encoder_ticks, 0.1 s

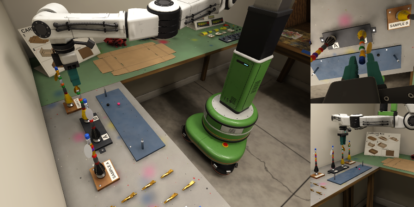R joints -21 86 85 50 -83 -91 -29, 964 -88 1056, 0 0 -100, -1 -100 0, 21. Torso joints 505. Base. Camera 1029 573 1447, -42 -63 -65, -84 55 0
1812,3021,3018,2620,1101,1015,1720,21,505,0,0,2048

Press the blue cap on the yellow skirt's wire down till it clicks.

1813,3026,3014,2620,1099,1009,1720,21,505,0,0,2048
